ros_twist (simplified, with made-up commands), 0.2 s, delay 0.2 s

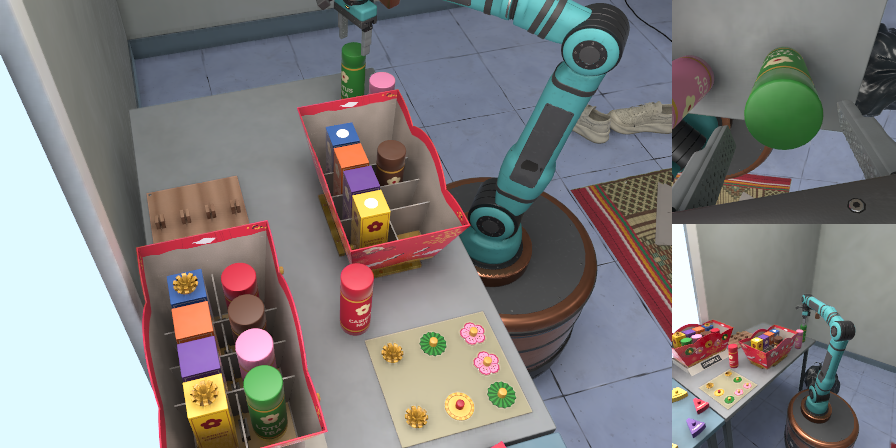R 282 -393 179, 0 0 -100, 2 -100 0, 78. Base. Camera 1160 734 1188, -38 -51 -77, -81 59 1

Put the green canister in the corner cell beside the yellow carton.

twist: {linear: {x: -0.003, y: 0.001, z: -0.049}, angular: {x: 0.00, y: 0.00, z: 0.00}}
gripper: {position: 0.078}
cmd_vel: {linear: {x: 0.000, y: 0.000}, angular: {z: 0.00}}
